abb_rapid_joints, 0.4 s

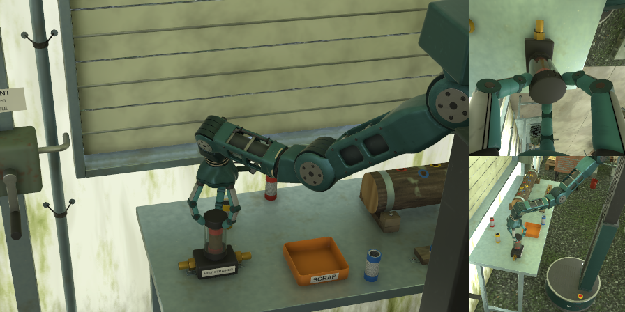R joints -43 41 52 -26 -83 -111, 476 342 154, -19 8 -98, -89 41 21, 48, tips 0 -33 151, 29 17 151, -26 15 151. Torso joints 837. Base. Camera -962 666 1254, 82 -21 -53, -23 -97 2
MoveAbsJ [-43.0,40.9,52.0,-26.0,-82.7,-111.0], vmax, fine, tool0;
g_MoveTo 48.0;
Set_thumb [0.0,-33.3,151.0];
Set_index [29.1,16.8,151.4];
Set_middle [-26.0,15.0,151.4];
Set_torso [837.3];
Set_base [0.0,0.0,0.0];

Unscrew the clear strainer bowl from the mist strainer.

MoveAbsJ [-41.4,37.6,58.7,-7.8,-69.4,-163.0], vmax, fine, tool0;
g_MoveTo 33.2;
Set_thumb [0.0,7.1,128.7];
Set_index [-19.9,-10.2,111.5];
Set_middle [20.0,-10.0,113.4];
Set_base [-0.1,0.0,0.0];
